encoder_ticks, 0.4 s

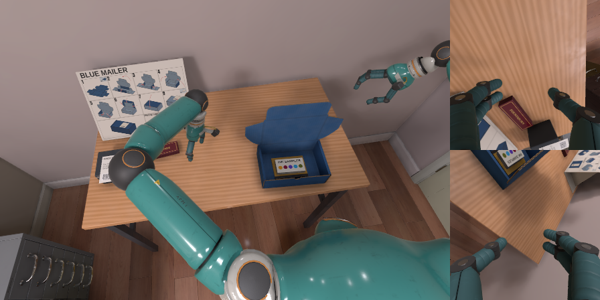R joints 87 70 -47 70 112 -80 -32, 628 -270 223, 22 56 -80, 55 61 57, 59, tips 0 -39 145, 12 38 146, -12 37 146. L joints 114 74 -104 87 102 -82 14, 528 364 114, -8 17 -98, -93 33 14, 75, tips 0 47 146, 12 -45 147, -12 -45 147. Torso joints 434. Base. Camera 40 252 880, 52 0 -85, -8 -100 -5
3035,2839,1518,2839,3320,1140,1684,59,0,-39,145,12,38,146,-12,37,146,3350,2890,870,3043,3207,1118,2205,75,0,47,146,12,-45,147,-12,-45,147,434,0,0,2048

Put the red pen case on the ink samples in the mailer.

3035,2839,1518,2839,3321,1140,1684,59,0,-39,145,12,37,146,-12,38,146,3312,2869,862,2842,3205,1132,2217,75,0,47,145,12,-45,147,-12,-45,147,435,0,0,2048
